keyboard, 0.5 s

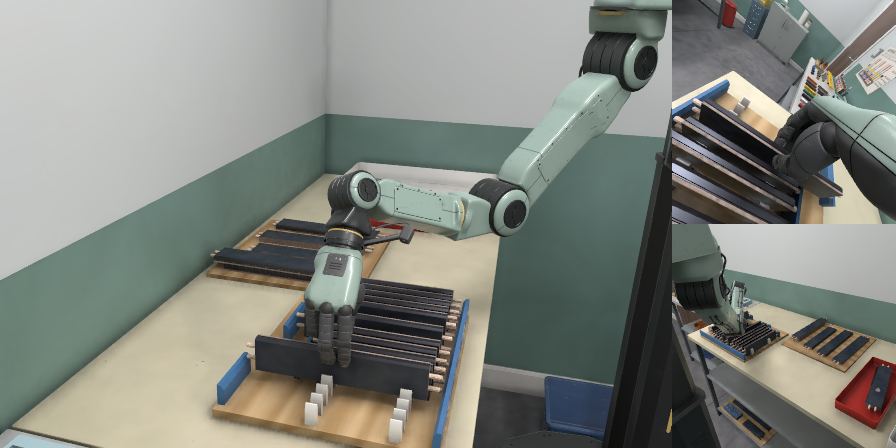R 19 528 898, -1 100 -3, -28 -3 -96, 11, tips 19 40 148, 31 69 150, 8 69 150, -14 52 68. Base. Camera 1443, 1 33 94, 100 -2 0

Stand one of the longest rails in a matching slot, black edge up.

> f2 z2 thumb -1 -17 5 index 2 9 3 middle 0 9 4
